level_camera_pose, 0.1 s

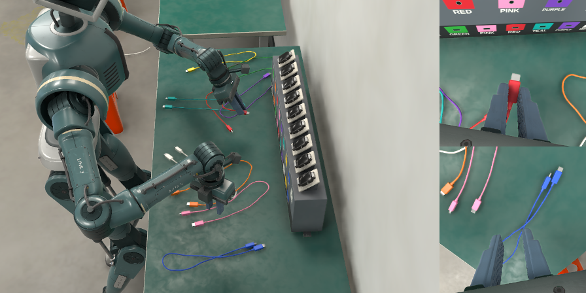R -43 1250 980, 4 100 6, 84 0 -54, 24. L 37 1301 1420, 46 88 -11, -26 1 -97, 13. Base. Camera 1427, -2 72 69, 100 2 0
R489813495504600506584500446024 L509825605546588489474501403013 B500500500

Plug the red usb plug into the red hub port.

R489812495 L516832602548588496491500400000
